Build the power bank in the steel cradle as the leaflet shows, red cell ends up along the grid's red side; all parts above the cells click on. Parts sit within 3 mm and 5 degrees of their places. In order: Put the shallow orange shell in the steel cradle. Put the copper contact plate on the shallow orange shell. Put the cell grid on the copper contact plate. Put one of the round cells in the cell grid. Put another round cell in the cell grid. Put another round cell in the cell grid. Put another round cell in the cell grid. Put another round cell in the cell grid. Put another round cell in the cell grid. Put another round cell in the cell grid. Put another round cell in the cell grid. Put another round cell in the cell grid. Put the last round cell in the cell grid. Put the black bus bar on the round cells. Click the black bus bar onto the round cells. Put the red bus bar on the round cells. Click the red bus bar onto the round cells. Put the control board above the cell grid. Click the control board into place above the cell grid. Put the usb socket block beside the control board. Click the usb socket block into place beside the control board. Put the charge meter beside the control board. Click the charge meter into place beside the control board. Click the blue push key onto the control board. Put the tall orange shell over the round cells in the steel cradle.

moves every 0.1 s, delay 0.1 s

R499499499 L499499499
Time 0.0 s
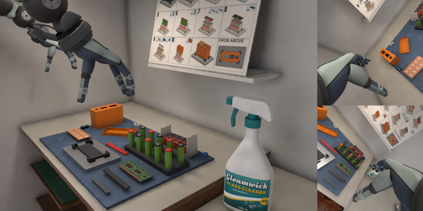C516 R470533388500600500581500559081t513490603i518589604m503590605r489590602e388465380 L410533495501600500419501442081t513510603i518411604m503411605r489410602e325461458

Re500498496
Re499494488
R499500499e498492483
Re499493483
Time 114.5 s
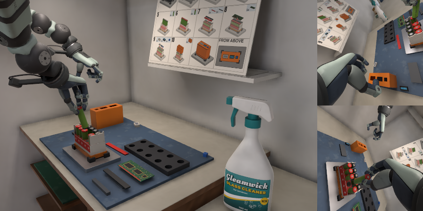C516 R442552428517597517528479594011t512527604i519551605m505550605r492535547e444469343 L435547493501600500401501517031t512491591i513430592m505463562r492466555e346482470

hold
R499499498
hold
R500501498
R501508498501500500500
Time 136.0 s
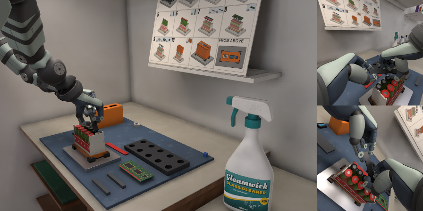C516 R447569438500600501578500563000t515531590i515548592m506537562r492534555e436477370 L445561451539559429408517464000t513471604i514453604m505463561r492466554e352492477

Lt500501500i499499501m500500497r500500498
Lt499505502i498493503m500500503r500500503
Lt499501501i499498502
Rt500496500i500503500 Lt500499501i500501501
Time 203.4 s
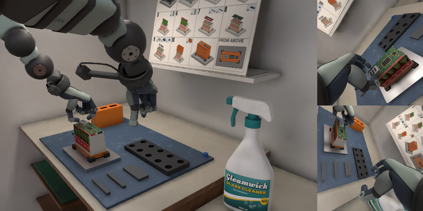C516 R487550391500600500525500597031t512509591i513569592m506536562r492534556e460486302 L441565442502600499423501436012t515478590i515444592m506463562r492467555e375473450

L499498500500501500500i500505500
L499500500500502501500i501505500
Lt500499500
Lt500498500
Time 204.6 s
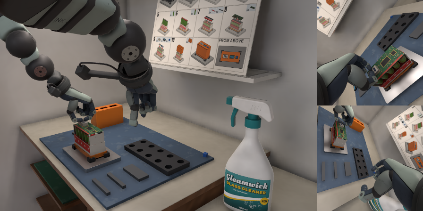C516 R487550390500600500525500597031t512509591i513569592m506536562r492534556e460486302 L441567442502600499422501437000t515466587i516457588m506463561r492466554e377474451

L498511500t501492497i501507498m500500497r500500498
Lt501493498i501506499m500500497r500500498
L497510499t501494498r500500498
Li500505499m500500497r500500498
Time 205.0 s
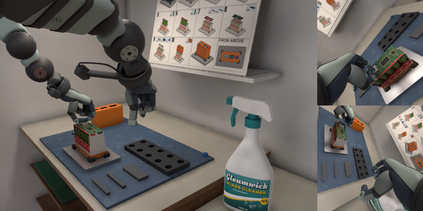C516 R487550390500600500525500597031t512509591i513569592m506536562r492534556e460486302 L441568442502600500422502437000t515466587i518457588m506463557r492466551e377475451

Lt500495499i499504500r500500498
L497509499t500497500i499502501m500500498r500500498
L497503500m500500498r500499498
L496496501m500500498
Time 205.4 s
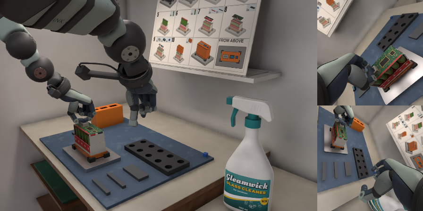C516 R487550390500600500525500597031t512509591i513569592m506536562r492534556e460486302 L441567442502600499422501437000t515466587i517457588m506463555r492466549e377474451

L497493501t501497500i500501501
L498492500t501498500i499500500m500499499r500499499
L498492499t500501501i499497501m500500501r500500501
L498491500500499500500t500508502i499490502m500500503r500501505
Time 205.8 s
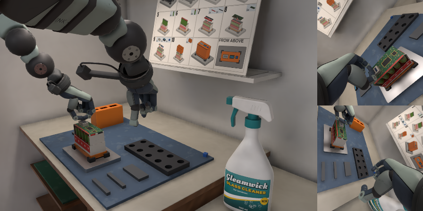C516 R487550391500600500525500597031t512509591i513569592m506536562r492534556e460486302 L441564442501600499422500437000t515466589i516456590m506462553r492465548e374473450

L496489506500495500500t499512502i498487502m500501507r500502506
L494488512500491499500t500503501i500497501m500500505r500501505
L492489519500487500500t500502500i500499500m499500505r500500504e495499502
L490490525500483500500t500503500i500498500m499500504
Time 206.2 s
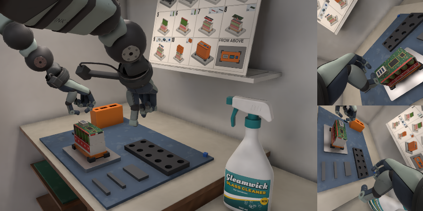C516 R487550391500600500525500597031t512509591i513569592m506536562r492534556e460486302 L439560447501600499431500428005t514473591i515448592m506463559r492467554e371471450

L488492528500482500500t500505500i499495500
L488493528501483500500
L488494527501483500500
L488494527500482500500
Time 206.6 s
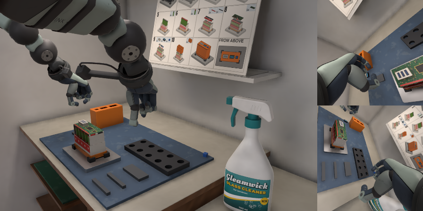C516 R487550391500600500525500597031t512509591i513569592m506536562r492534556e460486302 L435557460501600500453500412012t514478591i514443592m505463563r492466556e369471451

L488494528500482500500
L489494528500483500500
L488495528500483500500
L488495527501482500500
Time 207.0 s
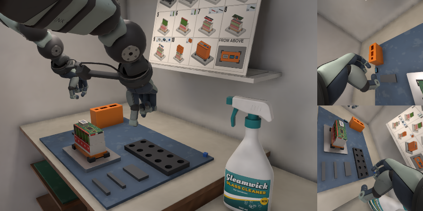C516 R487550391500600500525500597031t512509591i513569592m506536562r492534556e460486302 L430554473501600499478500402012t514478591i514443592m505463563r492466556e369471452

L488496527501482500500
L488497527500483500500e507502498
L488500528500483500500e509503499
L489505527500483500500e513505499
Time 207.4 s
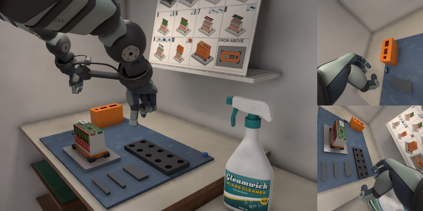C516 R487550391500600500525500597031t512509591i513569592m506536562r492534556e460486302 L426553485501600500506500400012t514478591i514443592m505463563r492466556e371472452

L490513523500483500500e518508499
R499500500 L492519518501482500500
L495525510501482500500
L497529504500483500500e526518502
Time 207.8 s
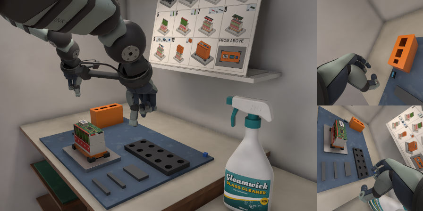C516 R487550391500600500525500597031t512509591i513569592m506536562r492534556e460486302 L423562493501600500532500405012t514478591i514443592m505463563r492466556e380477452

L498530501500483500500e527518498
L499529499500483500500
L499529499500483500500
L498529500500483500500
